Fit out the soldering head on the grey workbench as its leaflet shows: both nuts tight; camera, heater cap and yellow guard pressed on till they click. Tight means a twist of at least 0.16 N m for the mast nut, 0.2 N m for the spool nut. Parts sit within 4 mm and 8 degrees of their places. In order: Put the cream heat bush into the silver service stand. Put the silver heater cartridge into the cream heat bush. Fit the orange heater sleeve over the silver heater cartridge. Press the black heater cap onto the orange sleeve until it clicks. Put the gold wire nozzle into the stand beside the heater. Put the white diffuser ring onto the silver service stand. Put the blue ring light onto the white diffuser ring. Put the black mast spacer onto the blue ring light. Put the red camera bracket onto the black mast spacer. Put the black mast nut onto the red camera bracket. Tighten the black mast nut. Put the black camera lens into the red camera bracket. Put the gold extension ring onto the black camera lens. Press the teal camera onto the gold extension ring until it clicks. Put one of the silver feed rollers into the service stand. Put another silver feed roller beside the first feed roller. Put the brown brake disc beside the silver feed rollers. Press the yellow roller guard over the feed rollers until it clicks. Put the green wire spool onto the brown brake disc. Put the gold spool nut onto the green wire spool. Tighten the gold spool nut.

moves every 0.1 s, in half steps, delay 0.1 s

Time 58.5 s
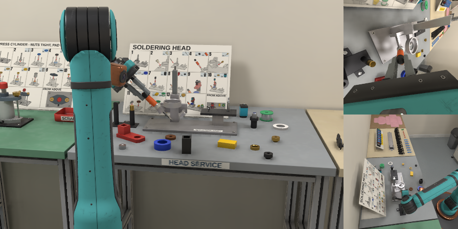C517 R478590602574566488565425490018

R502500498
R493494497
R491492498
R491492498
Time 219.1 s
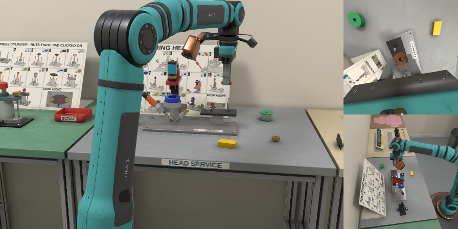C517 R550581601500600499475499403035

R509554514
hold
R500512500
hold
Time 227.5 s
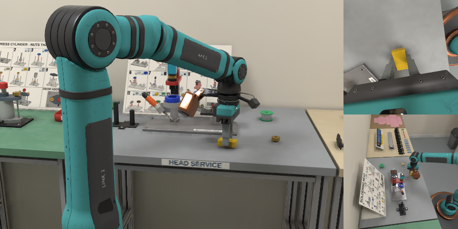C517 R545616554500600500462500407030

R496400526500540500500
R494392538500548500500
R493392549500552500500
R490396558500552500500
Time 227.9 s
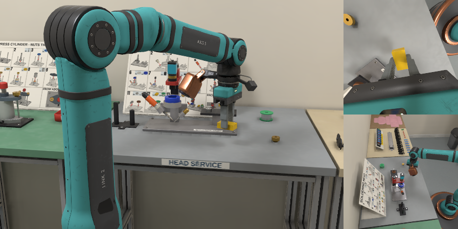C517 R544599559500600500441500419030

R487406562500554500500
R486414567502554500500
R484426573502554500500
R483436580502552500500
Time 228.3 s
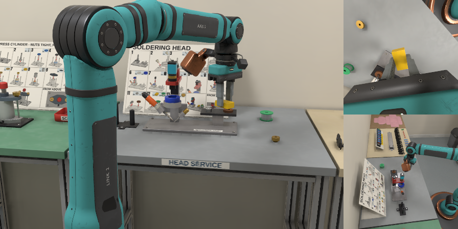C517 R543587568500600499422500437030

R479450587500552500500
R476464592500552500500
R475480596500554500500
R473496596502554500500
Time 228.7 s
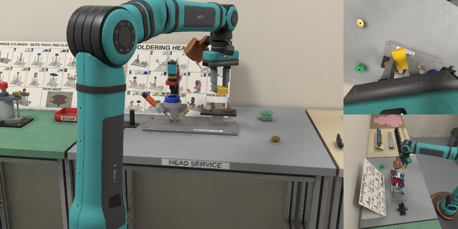C517 R540579582500600499408500461030

R474512594502554500500
R475528588502552500500
R479540579502552500500
R482552568502550500500
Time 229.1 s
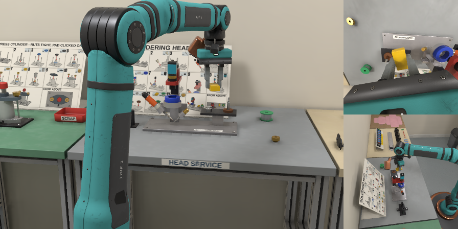C517 R536582596500600499401500489030

R487564552500544500500
R490572537500534500500
R492566520500522500500
R496552509
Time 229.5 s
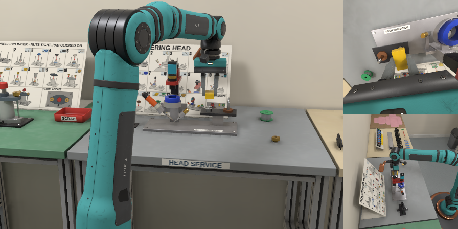C517 R534593605500600499401500514030

R498530500
hold
hold
hold
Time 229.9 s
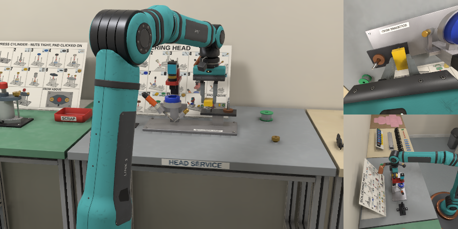C517 R534597605500600499401500516030

hold
hold
hold
hold
R502498498
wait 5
R498500498502500500500
R498504498
R498510498
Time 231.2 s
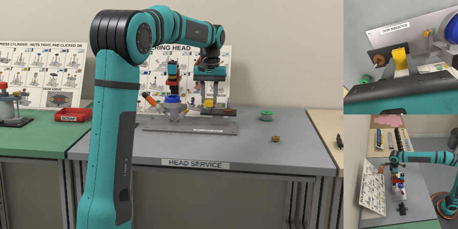C517 R534597605500600500401500516030

R498514500
R500520500
R500522498
R500520498
